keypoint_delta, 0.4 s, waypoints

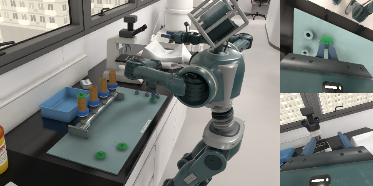R 187 471 1814, -86 1 50, 50 -1 86, 72. L 105 770 1474, 2 100 0, -22 1 -97, 12. Base. Camera 1662, 1 45 89, 100 -3 0

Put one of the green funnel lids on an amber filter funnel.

R500500500 L408368495503501511498501488 B500500500
